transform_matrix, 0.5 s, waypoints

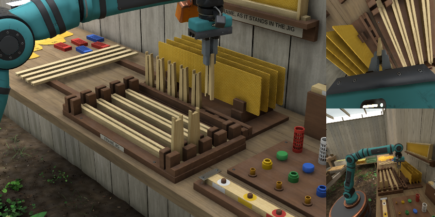R 749 -374 1027, 0 1 -100, -85 53 0, 9. Base. Camera -499 -1037 1550, 76 50 -43, 54 -84 -2
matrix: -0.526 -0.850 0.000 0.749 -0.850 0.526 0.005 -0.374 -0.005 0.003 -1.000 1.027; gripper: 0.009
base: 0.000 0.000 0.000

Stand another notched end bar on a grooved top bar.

matrix: -0.929 -0.371 -0.001 0.685 -0.371 0.929 -0.001 -0.410 0.001 0.000 -1.000 1.041; gripper: 0.000
